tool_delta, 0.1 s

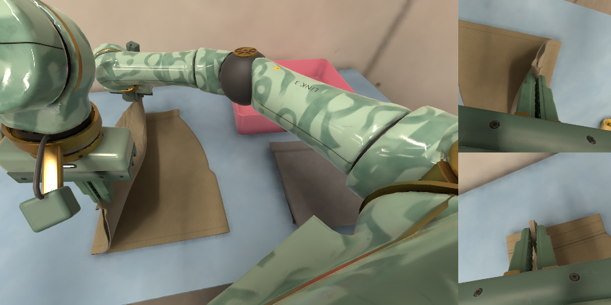R -293 367 528, -22 74 63, 97 17 15, 8. L -191 265 128, -20 98 -4, -97 -21 -15, 3. Base. Head -35 52. Camera 484, 0 79 61, 100 0 0

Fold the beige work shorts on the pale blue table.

R496509505502499501497 L500476511496499500498 B500500500
